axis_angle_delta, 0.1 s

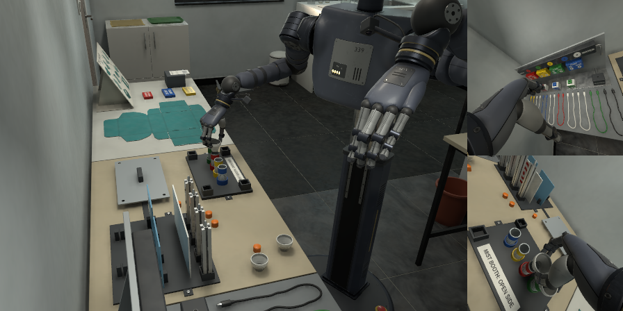R 252 -443 929, 0 0 -100, 100 2 0, 42, tips 15 18 124, 23 75 125, 7 75 125, -10 43 56, -22 42 51. L 599 330 1325, 0 0 -100, -100 0 0, 96, tips 15 12 123, 21 -106 124, 4 -106 125, -13 -107 122, -28 -104 102. Base. Camera 1203 595 1638, -63 -62 -48, -70 71 1

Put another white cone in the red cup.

right position: 0.0 0.1 -0.5; gripper: 2.7; thumb: 0.0 1.1 -0.2; index: 0.0 -0.5 0.0; middle: 0.0 -0.6 -0.2; ring: 0.0 0.0 0.0; little: 0.1 -0.1 0.1
left position: 0.0 0.0 0.0
base: 0.0 0.0 0.0
